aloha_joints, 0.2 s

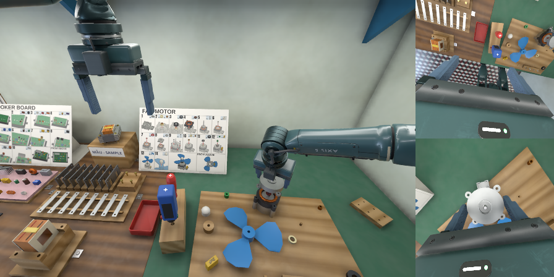R joints 98 31 -115 90 -105 72 94, 555 -195 148, 29 -22 -93, -52 -86 4, 79. L joints 137 36 -116 86 126 -97 44, 458 204 440, 0 0 -100, 0 -100 0, 110. Torso joints 438. Base. Camera 117 4 587, 84 4 -54, 5 -100 0
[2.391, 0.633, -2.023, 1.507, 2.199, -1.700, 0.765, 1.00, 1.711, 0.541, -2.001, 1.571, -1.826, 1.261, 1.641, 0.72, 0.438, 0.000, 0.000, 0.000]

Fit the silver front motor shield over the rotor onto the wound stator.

[2.392, 0.631, -2.022, 1.508, 2.200, -1.700, 0.768, 1.00, 1.711, 0.523, -2.027, 1.587, -1.882, 1.276, 1.689, 0.64, 0.438, 0.000, 0.000, 0.000]
